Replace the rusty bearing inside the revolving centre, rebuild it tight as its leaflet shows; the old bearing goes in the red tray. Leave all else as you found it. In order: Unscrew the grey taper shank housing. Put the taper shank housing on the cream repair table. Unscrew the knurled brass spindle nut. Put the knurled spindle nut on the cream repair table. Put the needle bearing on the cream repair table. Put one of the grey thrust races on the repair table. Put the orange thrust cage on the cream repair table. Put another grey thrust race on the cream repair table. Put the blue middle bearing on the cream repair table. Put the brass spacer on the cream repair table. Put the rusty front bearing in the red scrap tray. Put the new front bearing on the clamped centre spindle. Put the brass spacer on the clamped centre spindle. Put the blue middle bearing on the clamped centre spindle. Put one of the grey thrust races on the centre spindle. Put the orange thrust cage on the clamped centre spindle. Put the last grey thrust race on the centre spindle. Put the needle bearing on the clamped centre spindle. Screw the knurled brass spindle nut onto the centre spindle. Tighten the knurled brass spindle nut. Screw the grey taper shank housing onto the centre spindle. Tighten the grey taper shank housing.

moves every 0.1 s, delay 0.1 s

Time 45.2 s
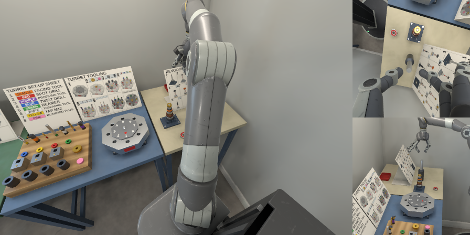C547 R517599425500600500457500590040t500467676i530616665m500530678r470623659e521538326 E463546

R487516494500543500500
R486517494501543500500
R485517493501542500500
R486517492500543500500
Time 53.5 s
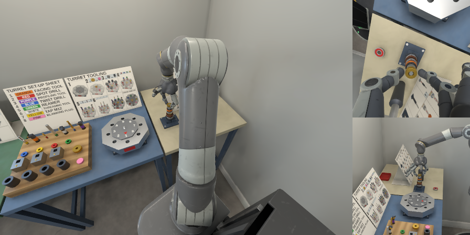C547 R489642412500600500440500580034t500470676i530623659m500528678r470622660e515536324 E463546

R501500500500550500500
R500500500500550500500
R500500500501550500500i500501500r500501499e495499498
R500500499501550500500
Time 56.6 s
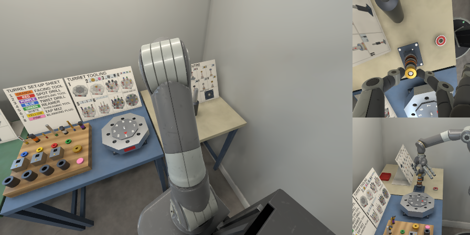C547 R490641411500600500508500400025t500473676i530625657m500522678r470624658e496536320 E463546

Ri500492506r500492506
Rt500532485i500492506r500492506
Ri500492506r500492506
R500499499500487500500i500492505r500492505
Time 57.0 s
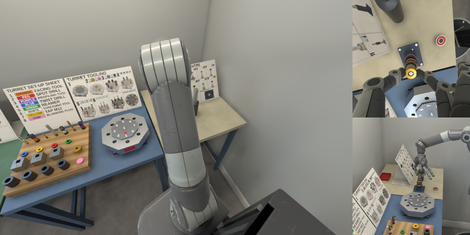C547 R490642411500600500508500400022t500475675i530615665m500521677r470614665e496536320 E463546

R500499499500466500500i500492505r500492505
R500499500500452500500i500493504r500492505
R500499500500448500500i500493504r500492505
R500499500500448500500
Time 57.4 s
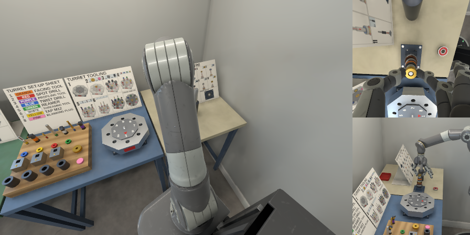C547 R490642412500600500558500419022t500476675i530605672m500521677r470604672e500536320 E463546

R500499500500449500500i500495503r500497501e513498501
R500499500500449500500
R500499500500449500500i500497501m500453472r500499500
R500499500500448500500i500499500r500497501
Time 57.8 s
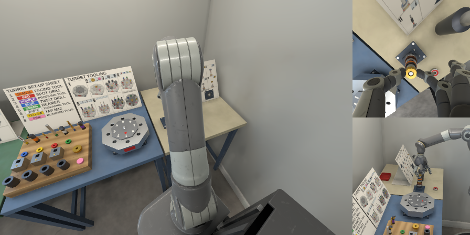C547 R490642412500600500597500474022t500476675i530600675m500521677r470599675e503536321 E463546

R500499500500449501500i500499500r500496502
R500499500500449501500i500497501
R499499500500449500500
R499499500500449500500
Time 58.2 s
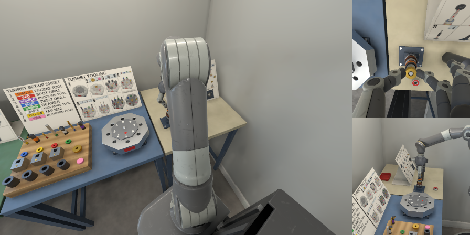C547 R490642412500600500586500550022t500476675i530597675m500521677r470596676e507535322 E463546

R499499500500449500500
R499499499500449500500
R499499499500448500500
R499499500499449500500
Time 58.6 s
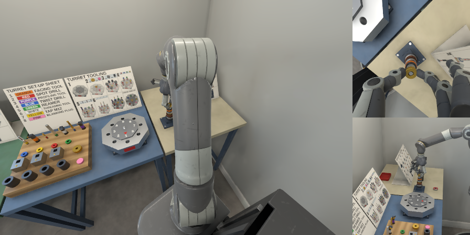C547 R489641412500600501516499599022t500476675i530595676m500521677r470595676e511535322 E463546

R499499499499449500500e511501503
R499499499500449500500
R499499499500449500500
R499499499500449500500
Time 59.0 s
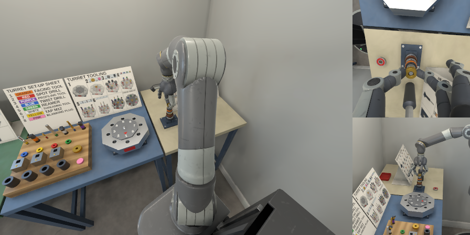C547 R489642412500600501441500581022t500476675i530595676m500521677r470595676e515536323 E463546

R499499499499448500500
R499499499499448500500
R499499499500449500500
R500499499500449500500
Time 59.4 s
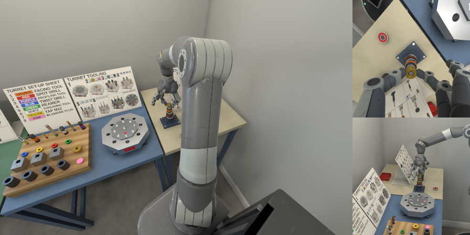C547 R489641412500600500403500525022t500476675i530595676m500521677r470595676e518536324 E463546

R500499499500449499500e512503503
R500499499500449499500
R500499499500449500500
R500499499500449500500
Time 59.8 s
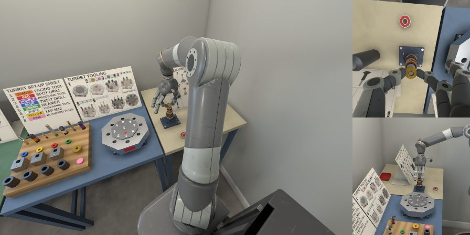C547 R489641411500600500414500449022t500476675i530595676m500521677r470595676e522537325 E463546

R500499499500449500500
R500499499500462500500
R499499499500483500500
hold
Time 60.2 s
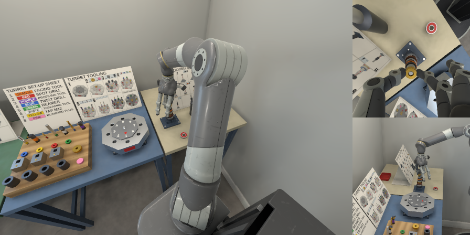C547 R489641411500600500468500405022t500476675i530595676m500521677r470595676e526538326 E463546

hold
Rt500523490m500465483
R500500499t500507498m500489497
Rt500499500m500501500
R500500500500505500500t500498500m500502500
R500501500500523500500t500498500m500503500
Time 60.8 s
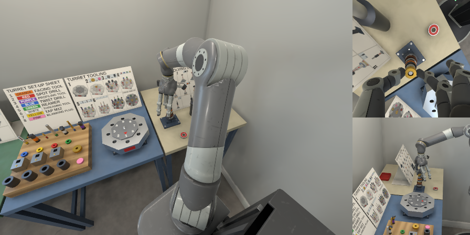C547 R489641411500600500470500405026t500473676i530595676m500522678r470595676e527538326 E463546

R499501500500541500500t500498500m500503500
R499500500500550500500t500498500
R500499500500552500500
R501499500500551500500t500499499
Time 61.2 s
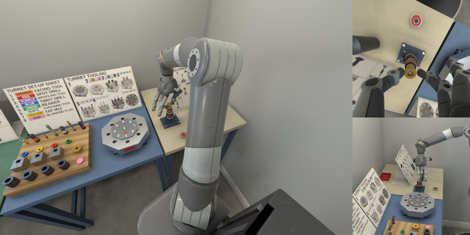C547 R489641412500600500420500440031t500471676i530595676m500525678r470595676e523537325 E463546

R500500500500551500500t500500499i500510495m500502500r500510495
R500500500500552500500t500501500i500515492r500516491
R500500501500551500500t500500501i500517490m500502500r500517490e494499499
R500500500500551500500t500499501i500516489r500516489
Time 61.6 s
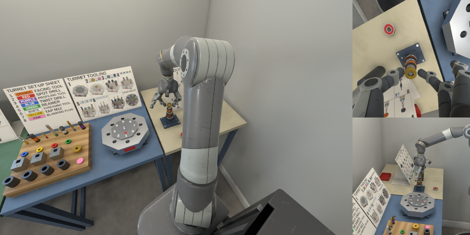C547 R489641412500600500401500515033t500471675i530606671m500527678r470606671e519536324 E463546

R501500500500551500500i500514490r500514490
R500499500500551500500i500511492r500511492
R500500500500551500500i500506495
R500500500500551500500i500503498r500502498
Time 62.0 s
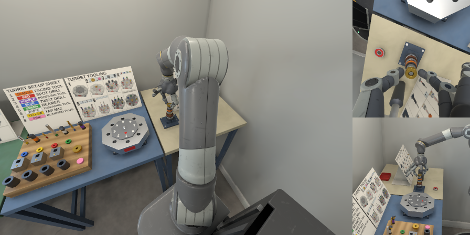C547 R489641412500600500440500580034t500470676i530623659m500528678r470623659e515536324 E463546

R500500500500551500500r500502498
R500500500500552500500
R501500500500551500500
R500500499501551500500
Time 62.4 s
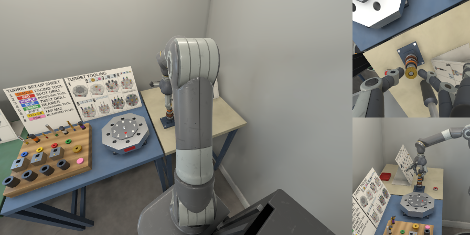C547 R489641412500600500515500599034t500470676i530624657m500528678r470622659e511536323 E463546

R500499499501551500500e495499497
R500499499500551500500
R501500500500551500500
R500501500500551500500
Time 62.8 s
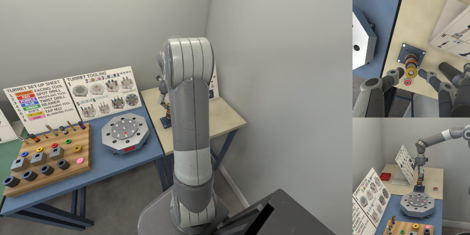C547 R490641412500600500586500551034t500470676i530624657m500528678r470622659e507535321 E463546

R500500500500551500500r500503497
R500500500500551500500
R500500500500551500500
R499500499501551500500r500504496
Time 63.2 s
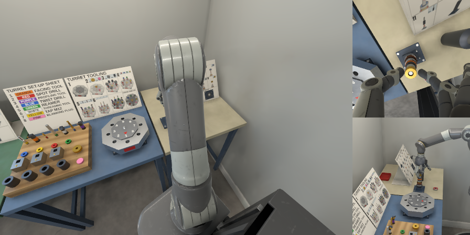C547 R490641412500600500599500484034t500470676i530624657m500528678r470622659e504536321 E463546

R500500499501551500500r500504496
R500499500500551500500e494500499
R500500500500551500500
R500500500500551500500
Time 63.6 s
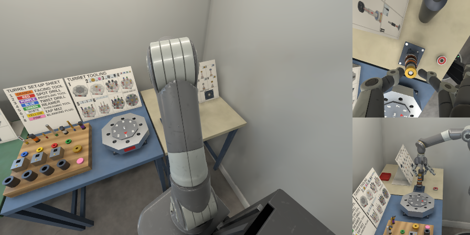C547 R489641411500600500558500419034t500470676i530624657m500528678r470622659e500536320 E463546

R499500500500548500500
R499500500500530500500
hold
R501500500
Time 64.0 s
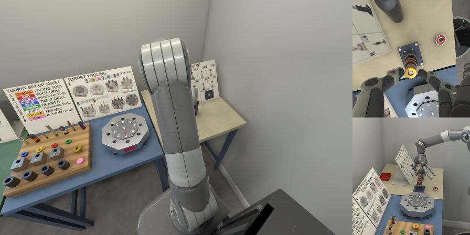C547 R489641411500600500506500400034t500470676i530624657m500528678r470622659e497536319 E463546

hold
Rt500504500m500496500r500503497
R500499500t500505500m500495500
R501498500t500505500
Rt500500499m500495500
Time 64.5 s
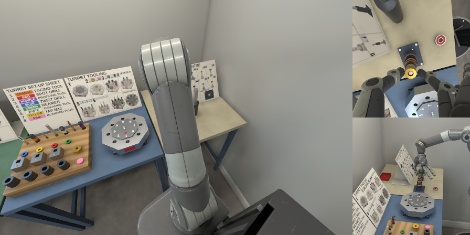C547 R489641411500600500507500400028t500473676i530624657m500524678r470621660e497536319 E463546

Rt500499500m500495500
Rt500506498m500492497r500503497
Rt500520493i500494505m500474489r500500499
Rt500532486i500493506m500459477r500497503
R500500500500497500500t500534484i500492506m500454473r500494505
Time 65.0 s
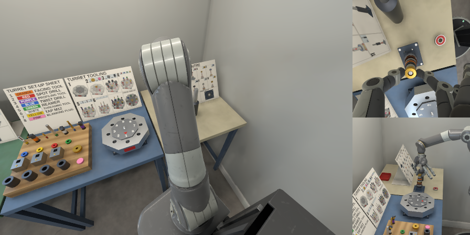C547 R490641411500600500507500400023t500474675i530622659m500521678r470619662e497536319 E463546

R500499500500479500500i500492506r500494505
R500499500500459500500i500492506m500454473r500493505
R500499500500450500500i500492505r500494504
R500499500500448500500i500492505r500496503
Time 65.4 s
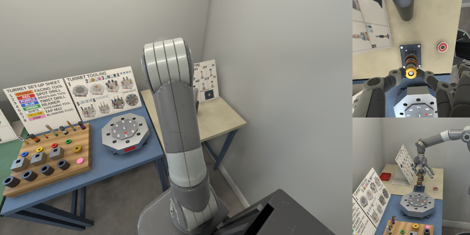C547 R490641412500600500538500407022t500476675i530613666m500521677r470612667e498536320 E463546

R500499500500448500500i500492505r500495503
R500499500500449500500i500492505
R500499500500449500500i500492505r500498501
R500499500500449500500i500493504r500497501e513499501
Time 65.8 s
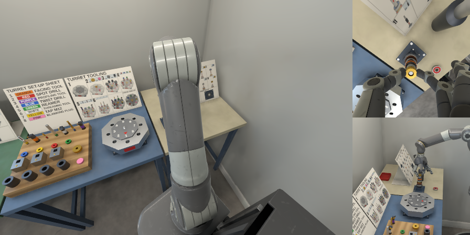C547 R490641412500600500592499462022t500476675i530604672m500521677r470606671e502536321 E463546

R500499500500449500500r500496502
R500499500500448501500
R500499500500448501500r500495503
R500499500500449500500
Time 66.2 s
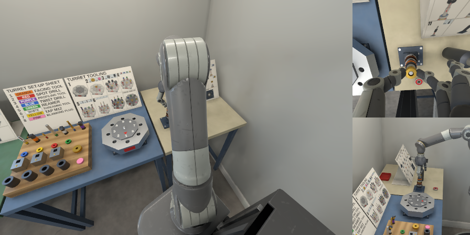C547 R490641412501600500592499539022t500476675i530597676m500521677r470602673e507535322 E463546

R500499500500449500500
R500499500500449500500
R500499500500449500500
R500499500499449500500
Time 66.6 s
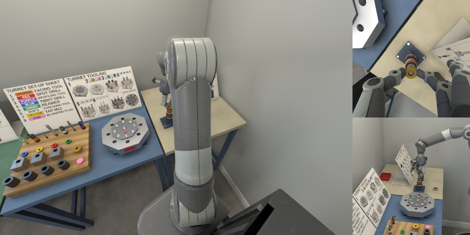C547 R489641412500600501528499596022t500476675i530597676m500521677r470598675e511535322 E463546

R500499500499449500500
R499499500500449500500
R500499500500448500500
R500499500499448500500e511502503
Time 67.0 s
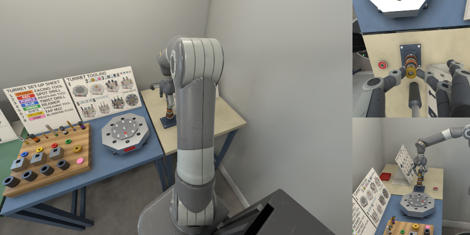C547 R489641412500600501461499592022t500476675i530597676m500521677r470598675e513536323 E463546

R500499500499449500500
R500499500500449500500
R500499499500449500500
R500499499500449499500
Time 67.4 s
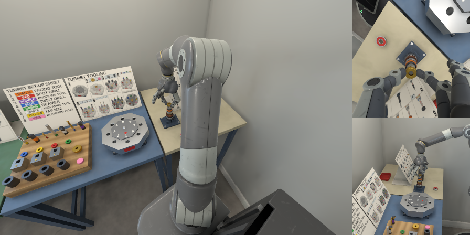C547 R489641412500600500407500537022t500476675i530597676m500521677r470598675e517536324 E463546

R500499500500449499500
R500499499500448500500
R500499499500448500500e512503503
R500499499500449499500
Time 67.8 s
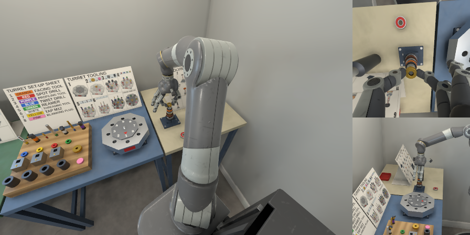C547 R489641412500600500408500460022t500476675i530597676m500521677r470598675e521537324 E463546

R500499499500449499500
R500499499500453500500
R500499500500471500500
R500499500500490500500
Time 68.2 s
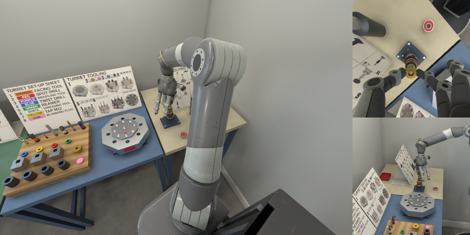C547 R489641411500600500462500408022t500476675i530597676m500521677r470598675e526538326 E463546

hold
hold
hold
hold
hold
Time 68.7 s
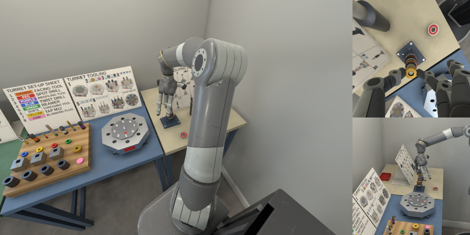C547 R489641411500600500470500405022t500476675i530597676m500521677r470598675e526538326 E463546

R500498499
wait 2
Rt500517494m500474489
R500497500t500501500m500499500
Rt500499500m500501500
R500498499500503500500t500498500m500502500
R500499499500521500500t500497499m500502499
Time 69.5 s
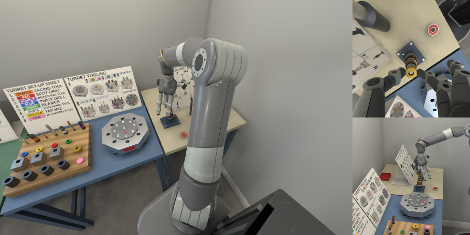C547 R489640412500600500469500405027t500474676i530597676m500524678r470598675e526538326 E463546

R500500500500540500500
R500500500500549500500t500498499
R500500500500551500500t500499500i500503498m500502500r500503498
R500500500500550500500i500515491m500503501r500514491
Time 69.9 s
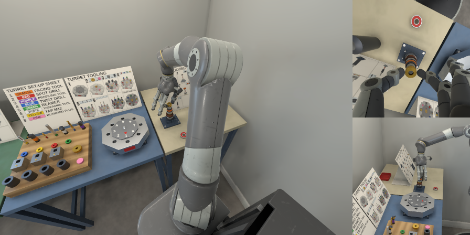C547 R489640412500600500415500447031t500471675i530597676m500525677r470599675e522537325 E463546

R500499500500550500500i500517490r500520487
R500499500500550500500t500499501i500516490r500519487e494498499
R500500500500550500500i500514489m500501500r500513490
R500500500500550500500i500510491r500507494
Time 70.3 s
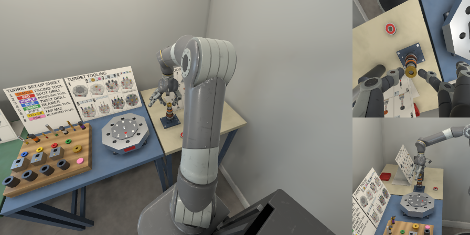C547 R489640412500600500401500512034t500470675i530615665m500527678r470618662e519536324 E463546

R500500500500550500500i500507494r500504496
R500499500500550500500i500504497r500503498
R501500500500550500500
R500500500500550500500
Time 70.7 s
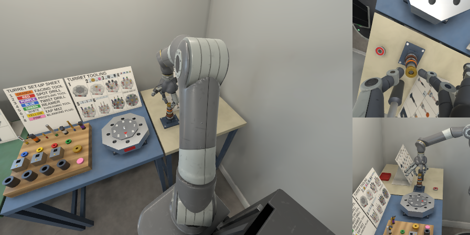C547 R490640412500600500445500583035t500470676i530624657m500528678r470625657e514536323 E463546

R500499500500550500500
R500499500500550500500
R501500500500550500500
R500500500501544500500
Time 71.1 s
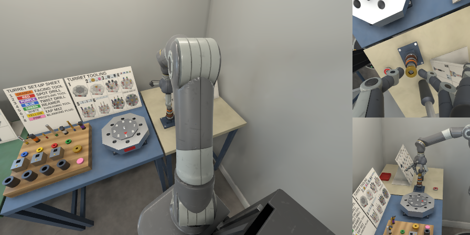C547 R490640412500600500519500598035t500470676i530624657m500528678r470625657e510535322 E463546

R500499500501524500500i500500499
R500499500500507500500
Ri500501499
R500501500
